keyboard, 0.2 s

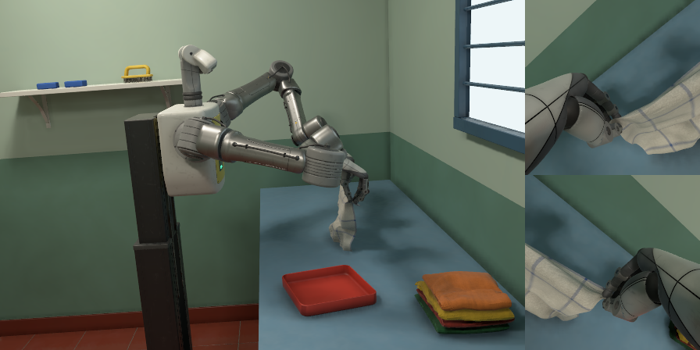R 274 486 1697, -11 99 0, 99 11 4, 0, tips 18 44 133, 25 59 135, 7 62 135, -11 55 131. L 272 485 1934, -11 99 0, -99 -11 3, 0, tips 18 -44 133, 24 -60 135, 6 -61 135, -11 -57 131. Base. Camera 1482, -2 22 98, 100 7 0

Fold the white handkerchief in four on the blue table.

R> d14 f13 j1 L> d14 f13 j1 x1
